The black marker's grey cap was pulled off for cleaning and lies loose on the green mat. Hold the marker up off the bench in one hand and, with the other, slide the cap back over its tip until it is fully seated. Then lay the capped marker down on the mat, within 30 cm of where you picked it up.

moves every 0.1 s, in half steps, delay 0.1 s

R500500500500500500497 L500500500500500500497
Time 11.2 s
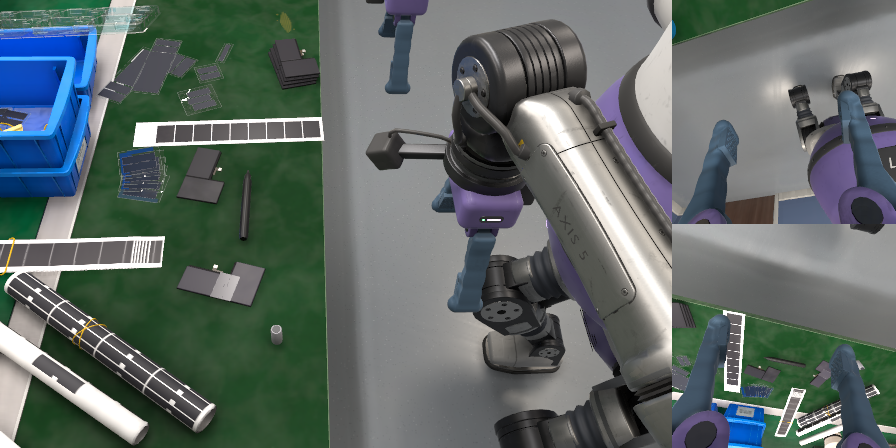C552 R529632421500600500503500400100e550593497 L538625340500600500497500600100e571586269

R492504497500508500500 L495506502499500502500
R482512491500520500490 L488516504500500506489
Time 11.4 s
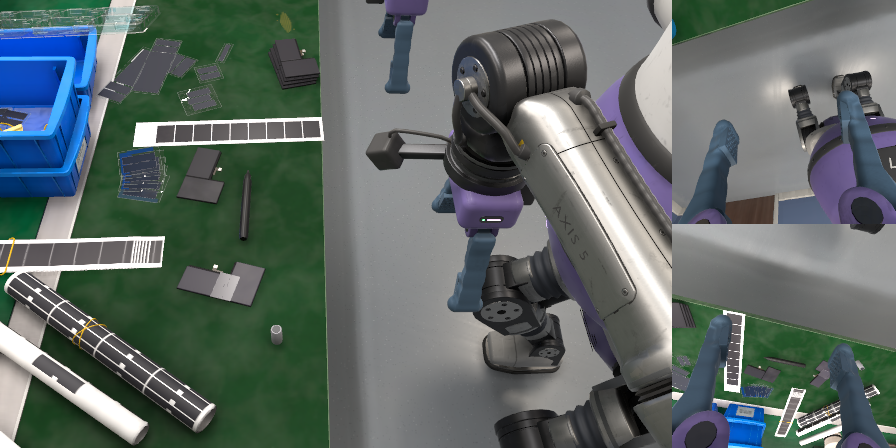C552 R528632421500600500502500400097e550593497 L538625340500600500497500600097e571586269

R461524484500534500500 L474534507500500513500
R441538474500548500491 L458554510500500517490
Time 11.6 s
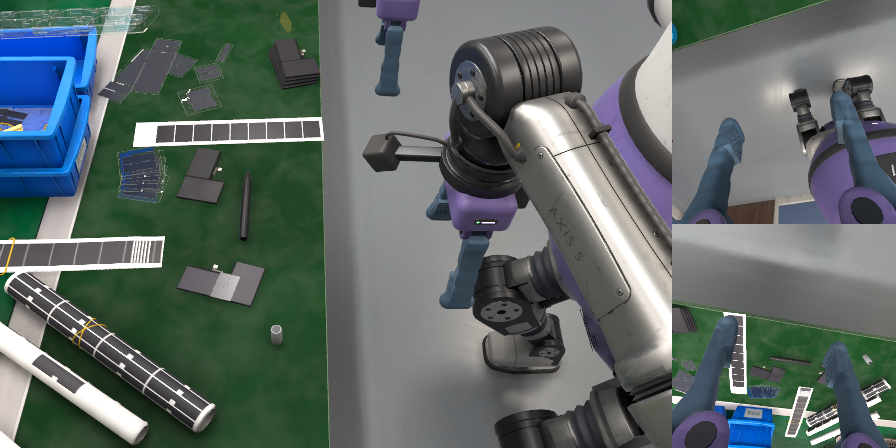C552 R526633420500600500492500400087e549593496 L536628341496600500497500600088e570587269

R428548470500556500500 L448566513499500519500
R422552467499558502489 L447568512499500519490
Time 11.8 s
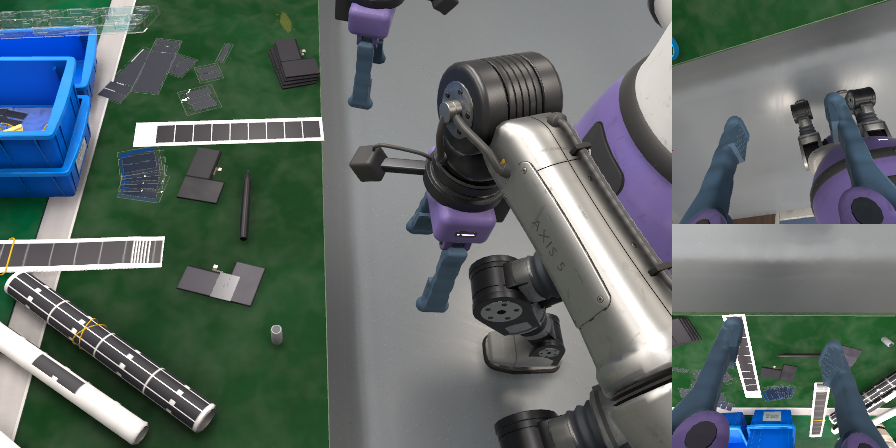C552 R518638416501600500472500404078e547595492 L531635342490599500497500600078e569589270

R424554468499558502500 L444568514501500520500
R424554468499558502491 L444570514501500522490
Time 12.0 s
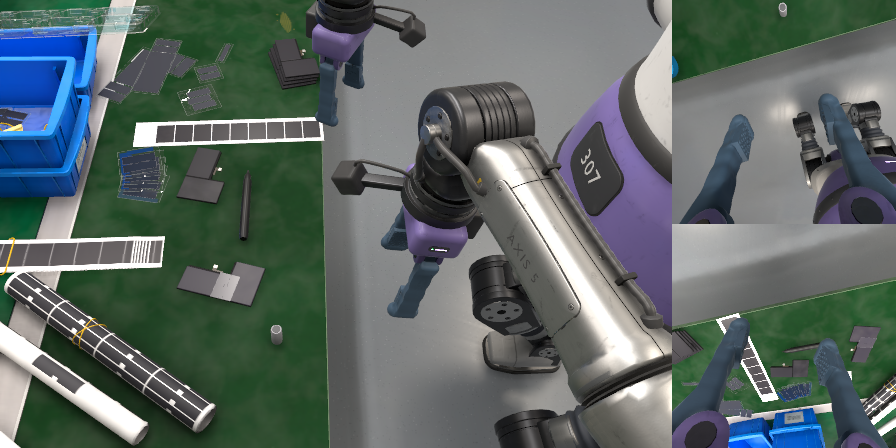C552 R510644413501600500452500413067e544597486 L525642344483599499497500600068e567593271

R424558468499558502500 L444572514499500521500e485524512
R426560471499558502490 L445572512499500521490
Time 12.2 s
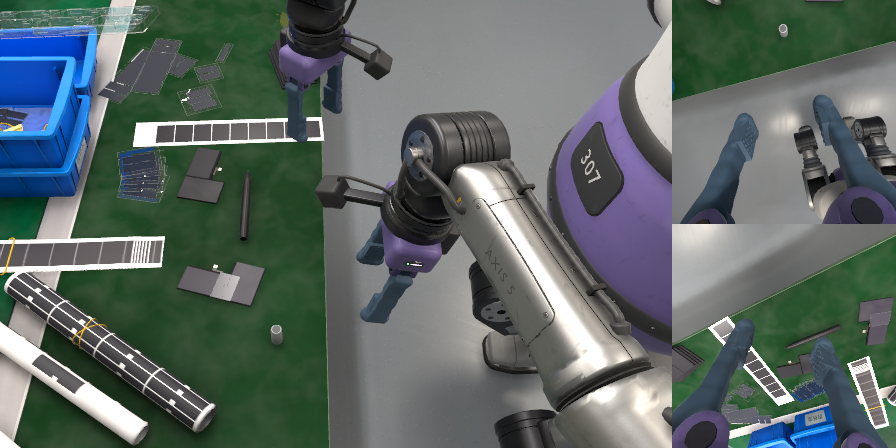C552 R501650409501600500433501426058e542600480 L519650345475597499497500600058e565597272

R427562473499558502500 L445570512501500522500
R429566474501558503491 L445570510501500522491
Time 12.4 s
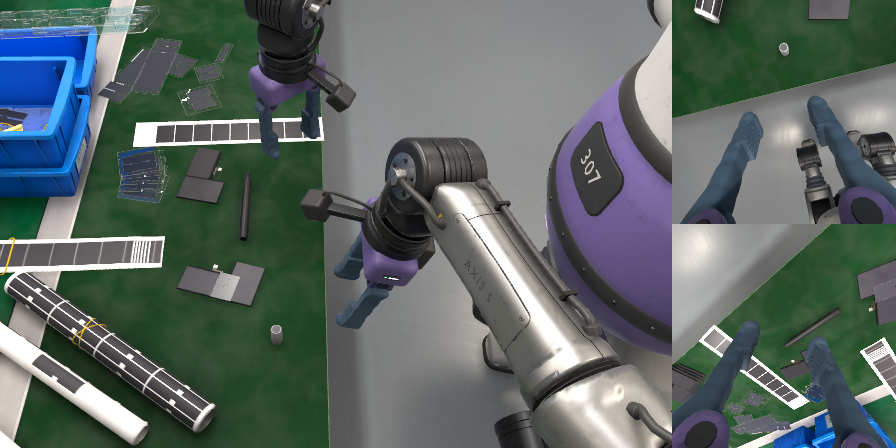C552 R493657406501600500418501442048e540603473 L513658347468595498497500600048e563599274

R435570479501558503500 L446568508501500520500
R443574486499558502497 L447566506501500520497
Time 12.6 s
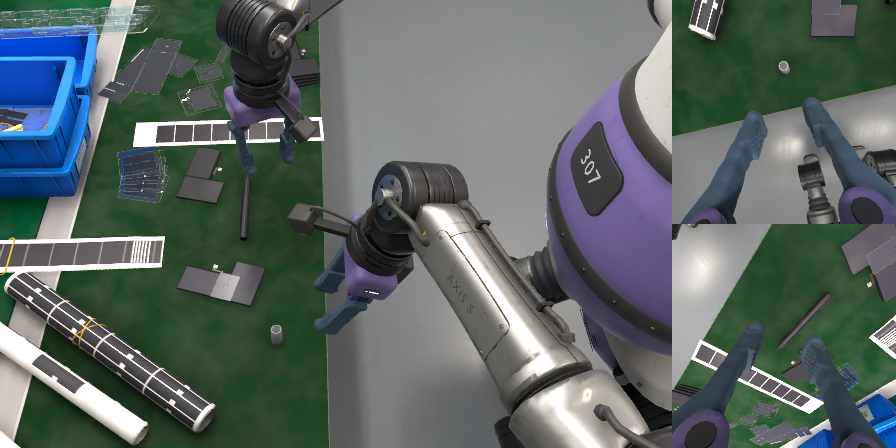C552 R485665403501600500407501462039e539606464 L507666348461592499497500600039e562604276

R460564492499550504500 L457554506499500519500
R479546499499538504500 L471536502499500515500
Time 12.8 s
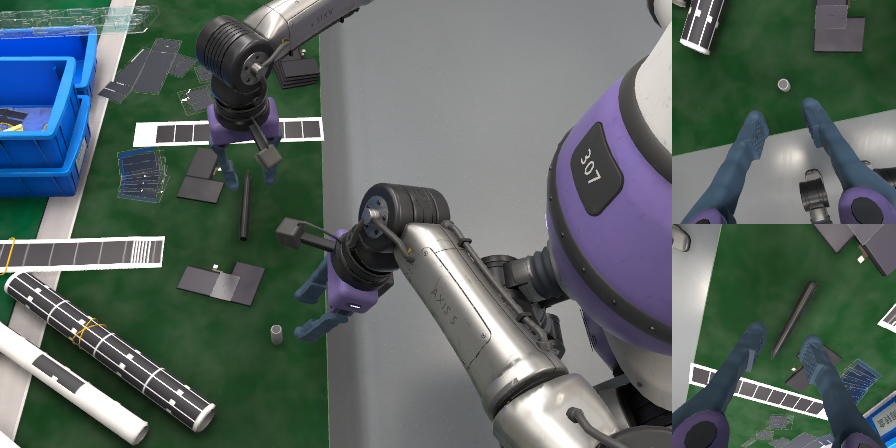C552 R480673402501600500401501483036e539610456 L501673348455589499497500600036e560608278

R493524502499522502500 L485518501501500509500
R498508499499508502500 L496506501501500504500
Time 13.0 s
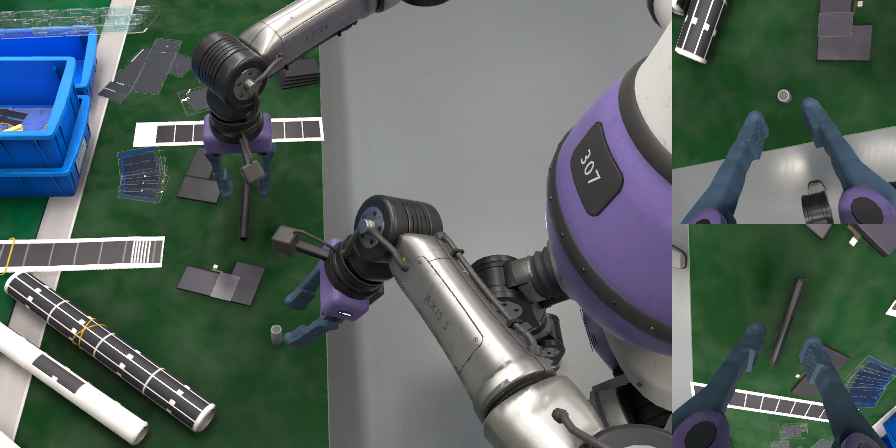C552 R478677402501600500400501495036e540613453 L498677348451587498497500600036e560611279

R500502500
hold
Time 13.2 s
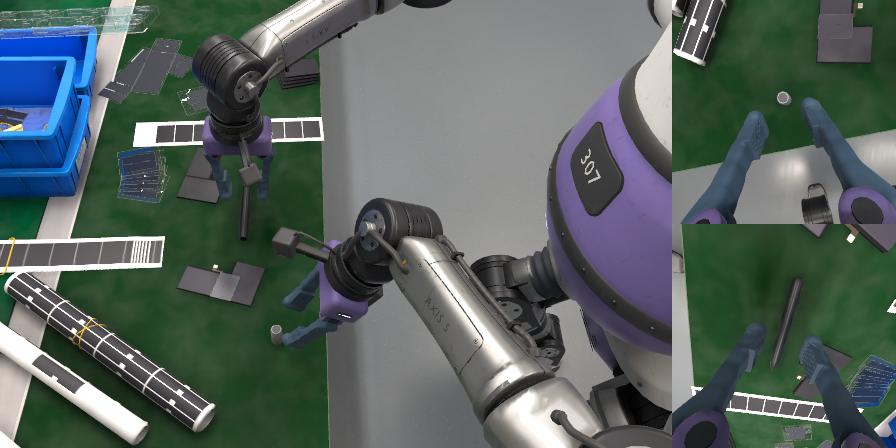C552 R478677402500600500400500497036e540614453 L498677348450587498497500600036e560612279

L498500499
R499512502 L492508499e496496505
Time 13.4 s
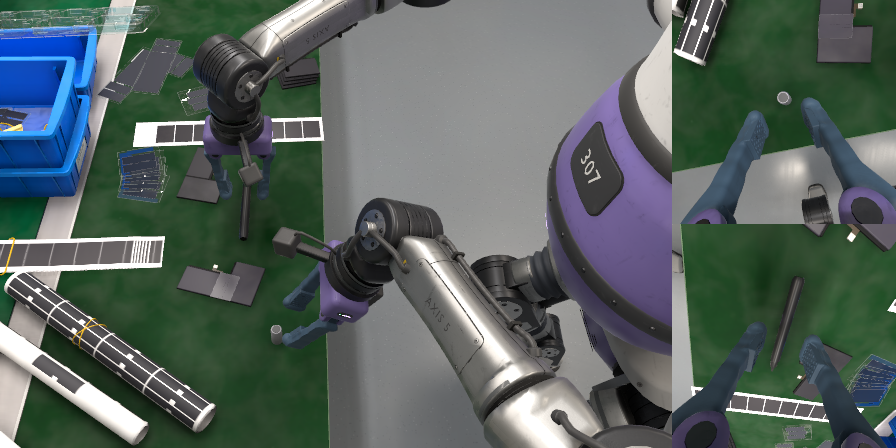C552 R478678402500600500400500497036e540614453 L498677348450587498497500600036e560612279

R497530508 L483522500
R496540511 L478530503
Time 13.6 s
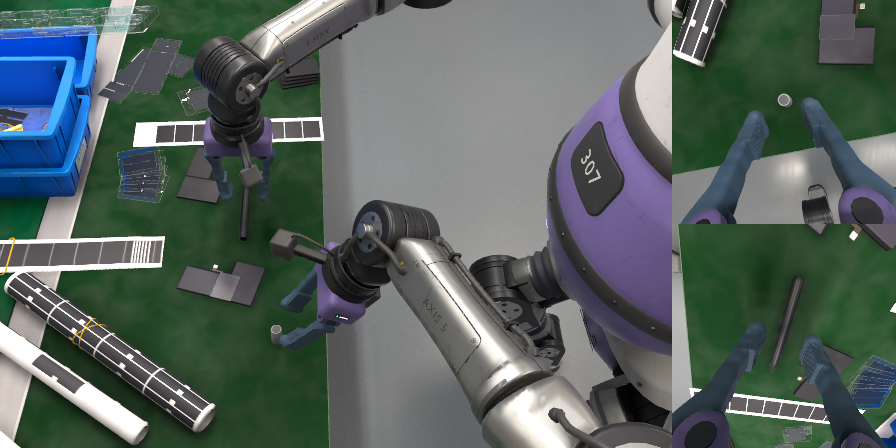C552 R478679403500600500400500497036e540614453 L497678348450587498497500600036e560611279

R497540509 L477532500
R499534508 L481526499
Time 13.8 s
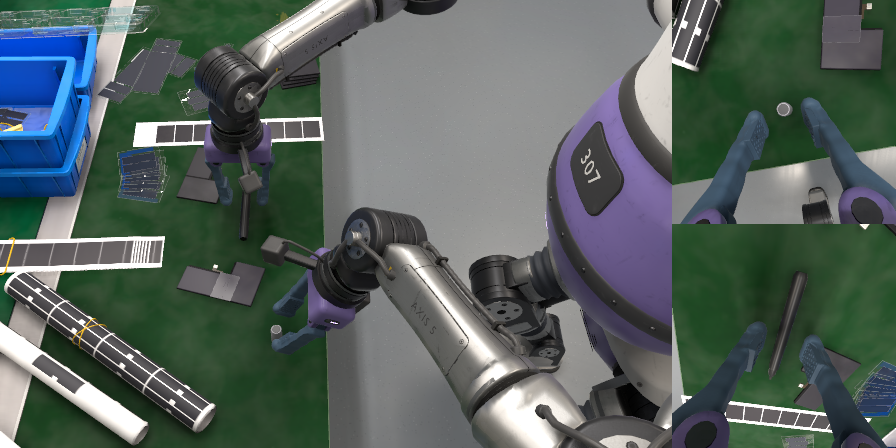C552 R478684404500600499400500497036e540617453 L494682349450587498497500600036e559613281

R500526506 L487520500
R499514504 L494512500
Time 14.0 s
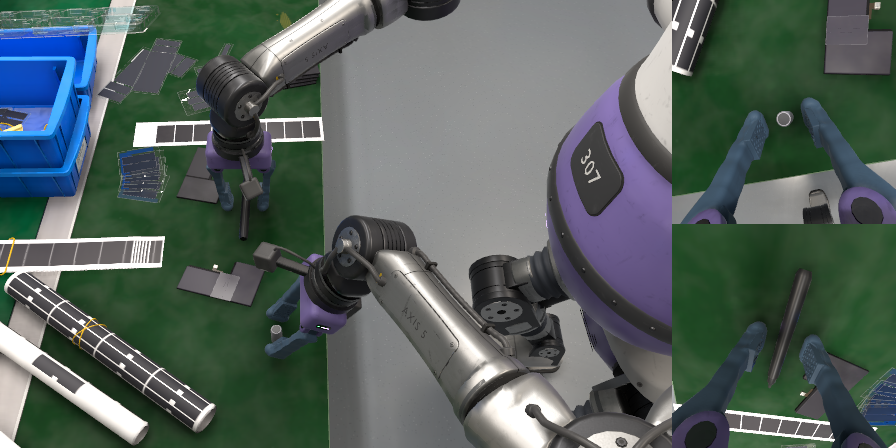C552 R477688405500600499400500497036e541619453 L492685348450587498497500600036e558615282

R499506502
hold
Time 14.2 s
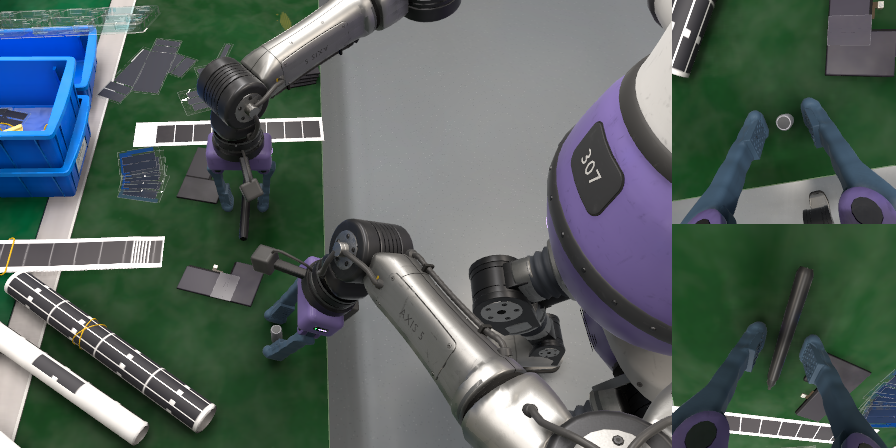C552 R477688405500600499400500497036e541619452 L492686348450587498497500600036e558615283

R499508502502500501490 L497500501500500500474
R499508502502500501490
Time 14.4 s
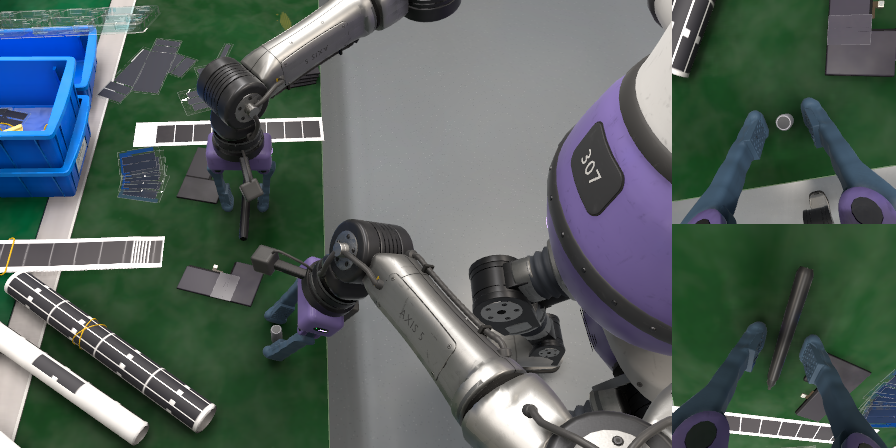C552 R477688405500600499400500497036e541619452 L492686348450587498497500600036e558616283

R499508502500500500490
L500500500
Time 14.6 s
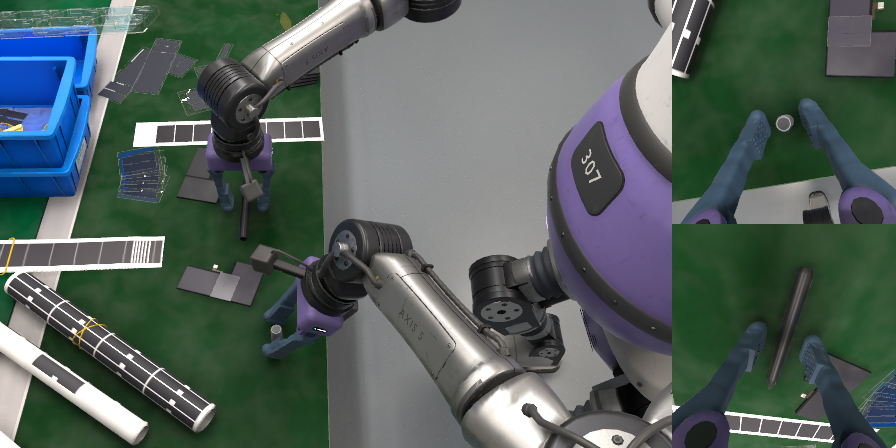C552 R478688405500600500400500497032e541619452 L492686348450587498497500600022e558616283

R499506502500500500483
hold
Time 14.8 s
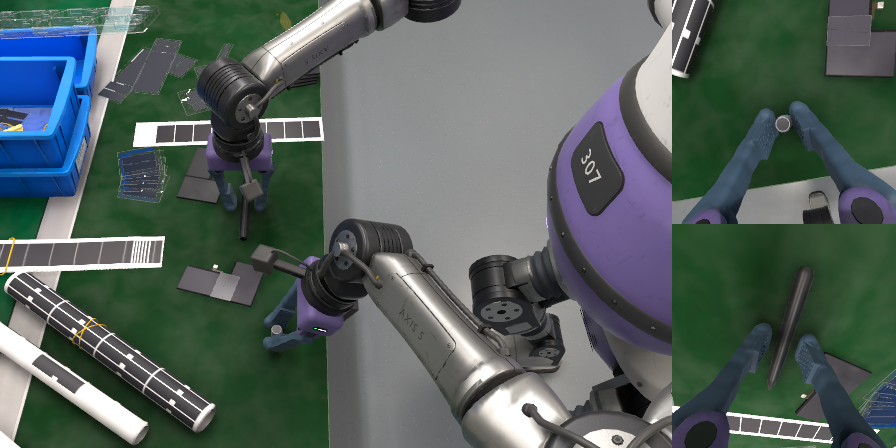C552 R477688405500600500400500497027e541619452 L492686349450587498497500600014e558616283

hold
hold
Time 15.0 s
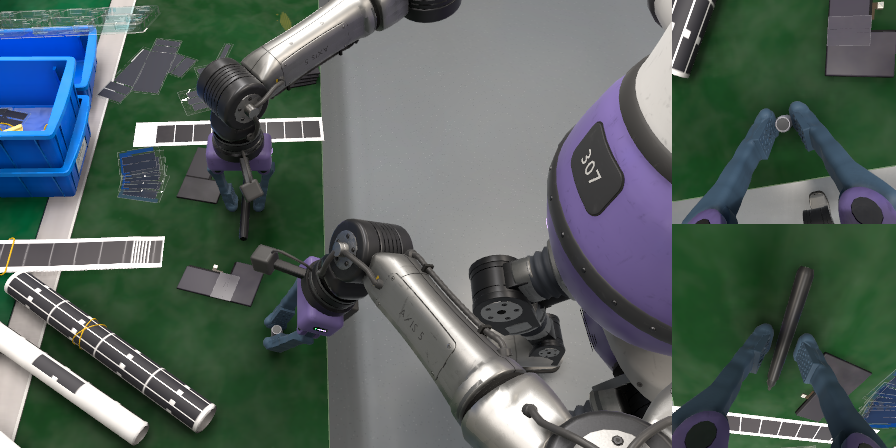C552 R477688405500600500400500497015e541619452 L492686348450587498497500600014e558616283

hold
hold
R500500500 L500496500
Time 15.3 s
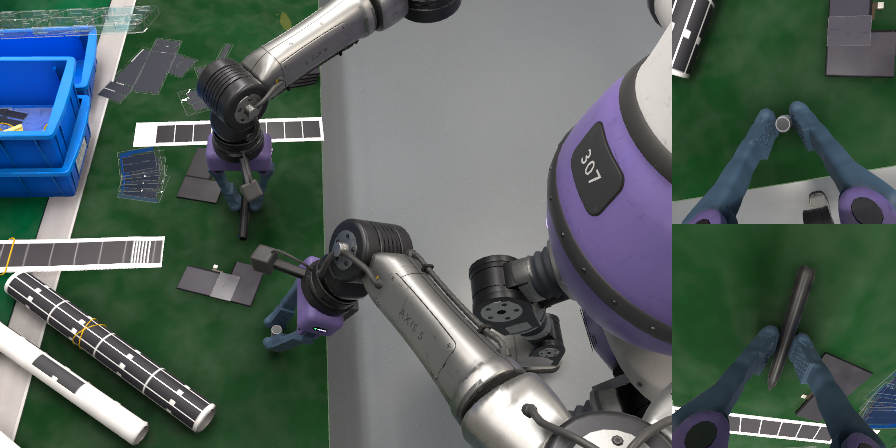C552 R477688405500600500400500497013e541619452 L492686348450587498497500600014e558616283

R500496500500504500500 L500488500502500501500
R500488500500516500500 L499480504508494501500
